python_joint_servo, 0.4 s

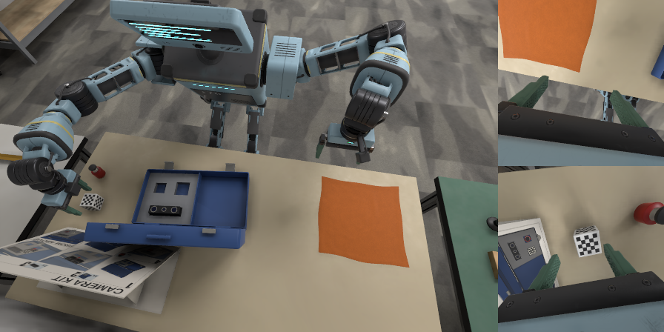R joints 130 37 -87 57 -90 98 -79, 663 -356 81, 1 0 -100, -99 -15 0, 78. L joints 31 119 16 105 121 -93 20, 420 456 207, 0 0 -100, 0 -100 0, 110. Torso joints 284. Base. Camera 838 285 823, -48 -12 -87, -19 98 -3
right.servo_j([2.270, 0.654, -1.513, 0.999, -1.576, 1.704, -1.380])
right.gripper.move(0.078)
left.servo_j([0.541, 2.078, 0.276, 1.825, 2.111, -1.618, 0.356])
left.gripper.move(0.110)
torso.move(0.284)
base.move(0.000, 0.000, 0.000)

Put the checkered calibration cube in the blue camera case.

right.servo_j([2.285, 0.692, -1.556, 1.058, -1.547, 1.678, -1.358])
left.servo_j([0.546, 2.081, 0.279, 1.821, 2.115, -1.624, 0.355])
torso.move(0.281)
